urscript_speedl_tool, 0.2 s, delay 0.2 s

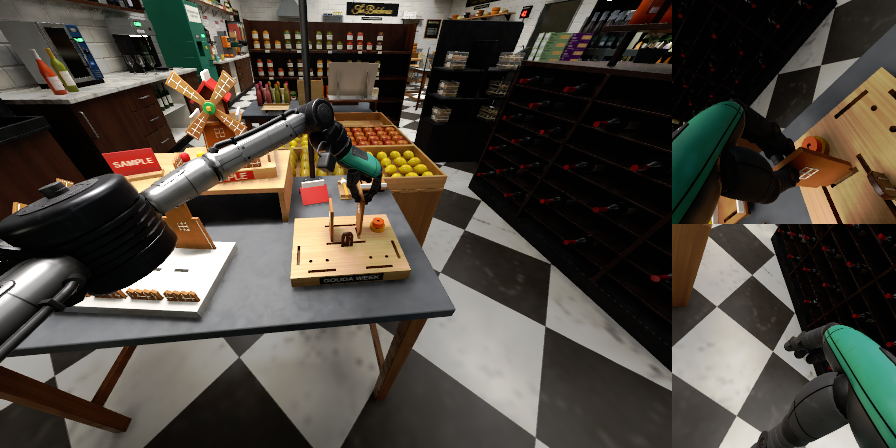R 470 156 151, 0 100 1, 56 -1 83, 96, tips 15 -12 123, 21 106 124, 4 106 125, -13 107 122, -28 104 102. L 68 297 468, 2 98 20, -100 4 -8, 2, tips 15 -38 125, 24 -54 126, 6 -55 126, -10 -43 56, -22 -42 51. Base. Head -4 30. Camera 449, 1 63 78, 100 -1 0

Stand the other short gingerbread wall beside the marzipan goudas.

speedl(in_tool([0.000, 0.000, 0.000, 0.00, 0.00, 0.00]), a=5) # right
rq_move(0) # right
set_thumb([0.000, 0.000, 0.000]) # right
set_index([0.000, 0.000, 0.000]) # right
set_middle([0.000, 0.000, 0.000]) # right
set_ring([0.000, 0.000, 0.000]) # right
set_little([0.000, 0.000, 0.000]) # right
speedl(in_tool([0.005, 0.004, 0.015, 0.02, 0.04, -0.09]), a=5) # left
rq_move(255) # left
set_thumb([0.000, 0.000, 0.000]) # left
set_index([0.000, 0.000, 0.000]) # left
set_middle([0.000, 0.000, 0.000]) # left
set_ring([0.000, 0.000, 0.000]) # left
set_little([0.000, 0.000, 0.000]) # left
set_base([0.000, 0.000, 0.00])
set_head([0.00, 0.00])
